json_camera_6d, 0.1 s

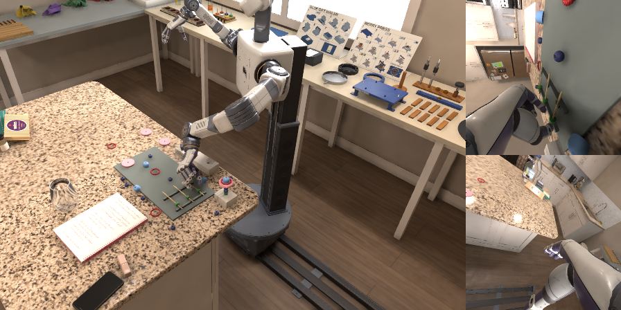R -321 -635 2102, -3 79 62, -95 18 -27, 96, tips 15 -12 123, 21 106 124, 4 106 125, -13 107 122, -28 104 102. L -150 120 1507, 51 86 -1, 72 -42 56, 13, tips 15 -27 124, 15 -66 126, 6 -44 74, -10 -40 66, -21 -39 60. Base. Camera 1072, 3 -79 -62
{"right": {"position": [-0.321, -0.635, 2.102], "rotation": [0.324, 0.592, -0.738, -0.946, 0.180, -0.270], "gripper": 0.096, "thumb": [0.015, -0.012, 0.123], "index": [0.021, 0.106, 0.124], "middle": [0.004, 0.106, 0.125], "ring": [-0.013, 0.107, 0.122], "little": [-0.028, 0.104, 0.102]}, "left": {"position": [-0.150, 0.120, 1.507], "rotation": [-0.479, 0.290, 0.828, 0.716, -0.416, 0.560], "gripper": 0.013, "thumb": [0.015, -0.027, 0.124], "index": [0.015, -0.066, 0.126], "middle": [0.006, -0.044, 0.074], "ring": [-0.010, -0.040, 0.066], "little": [-0.021, -0.039, 0.060]}, "base": [0.000, 0.000, 0.000]}

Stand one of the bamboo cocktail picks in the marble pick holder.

{"right": {"position": [-0.321, -0.635, 2.102], "rotation": [0.324, 0.592, -0.738, -0.946, 0.180, -0.270], "gripper": 0.096, "thumb": [0.015, -0.012, 0.123], "index": [0.021, 0.106, 0.124], "middle": [0.004, 0.106, 0.125], "ring": [-0.013, 0.107, 0.122], "little": [-0.028, 0.104, 0.102]}, "left": {"position": [-0.143, 0.136, 1.508], "rotation": [-0.480, 0.290, 0.828, 0.715, -0.417, 0.561], "gripper": 0.011, "thumb": [0.015, -0.029, 0.124], "index": [0.015, -0.064, 0.126], "middle": [0.006, -0.044, 0.074], "ring": [-0.010, -0.040, 0.066], "little": [-0.021, -0.039, 0.060]}, "base": [0.000, 0.000, 0.000]}
